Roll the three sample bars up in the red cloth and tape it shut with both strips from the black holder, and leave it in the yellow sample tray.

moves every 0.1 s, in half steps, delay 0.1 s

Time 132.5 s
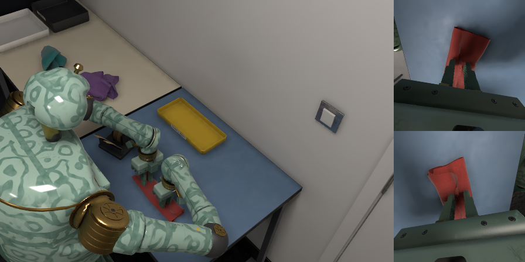C547 R488816453483598500423486438020e527758386 L472817475497598483576514564020e412767523

L495504496
R499502497 L496502499
R501496498 L498496499
hold
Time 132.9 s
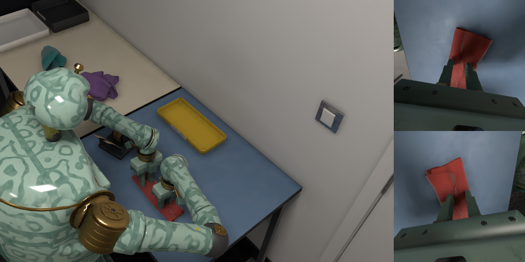C547 R487816453483598499423486438026e527757386 L471817475497599483576513564026e412767523

R498502499 L500500500
L500502500
hold
hold
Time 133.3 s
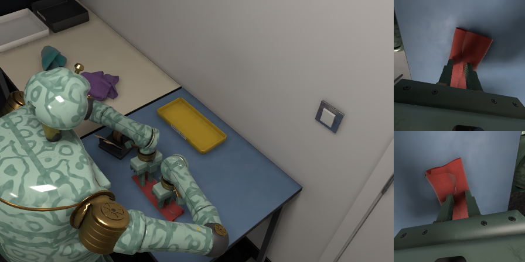C547 R487816453482598499423485438026e527757386 L471817475497598483576514564026e412767523

R500504500 L498484499
L496466501
R499504497 L483448513499496502500
L464442526499492502503
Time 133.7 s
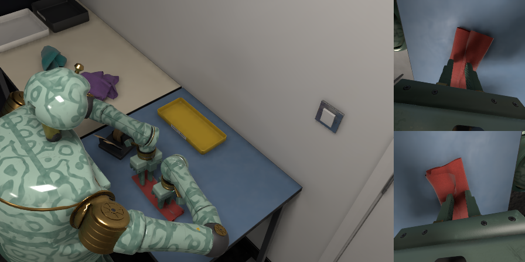C547 R488816453482598499423486438026e527757386 L471813475497598483576514564026e413765524

R498504499500500500500 L444442545497488503500
L428448555497486503500
L422450561497484503500e410460547
L419452562497484503504
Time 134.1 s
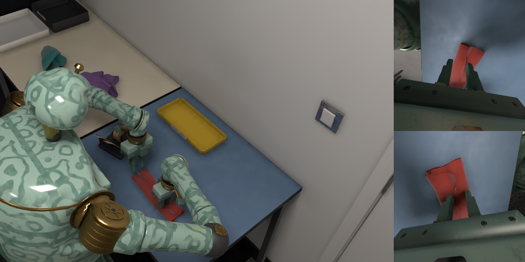C547 R488816453483598499423486438026e527757386 L460802483497598481570515569029e403756534

L419452562496484505500
L419452562496484505500
L422452561496484505500
L425456556497484503503
